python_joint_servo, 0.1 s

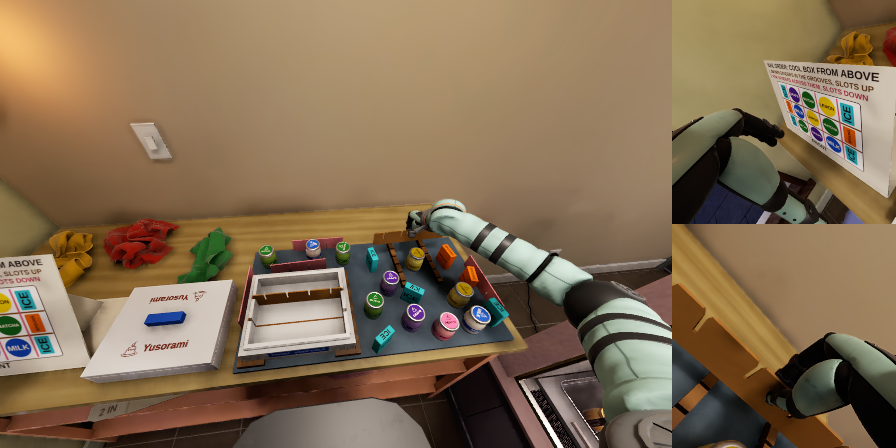R joints 41 54 -42 86 55 -62 57, 589 -311 118, 11 -2 -99, 99 1 11, 0, tips 13 35 104, 18 44 105, 4 45 105. L joints 74 126 -80 122 98 -92 122, 303 574 325, 0 0 -100, -26 -97 0, 81, tips 13 10 103, 18 -89 104, 3 -90 105. Torso joints 332. Base. Camera 100 -9 647, 72 -8 -69, -10 -99 1
right.servo_j([0.723, 0.941, -0.730, 1.507, 0.952, -1.076, 0.996])
right.gripper.move(0.000)
right.move_thumb(0.013, 0.035, 0.104)
right.move_index(0.018, 0.044, 0.105)
right.move_middle(0.004, 0.045, 0.105)
left.servo_j([1.293, 2.202, -1.389, 2.129, 1.707, -1.605, 2.130])
left.gripper.move(0.081)
left.move_thumb(0.013, 0.010, 0.103)
left.move_index(0.018, -0.089, 0.104)
left.move_middle(0.003, -0.090, 0.105)
torso.move(0.332)
base.move(0.000, 0.000, 0.000)

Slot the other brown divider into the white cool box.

right.servo_j([0.744, 0.961, -0.735, 1.679, 0.973, -1.255, 1.164])
right.move_thumb(0.019, 0.070, 0.081)
right.move_index(0.015, 0.019, 0.090)
right.move_middle(0.004, 0.032, 0.098)
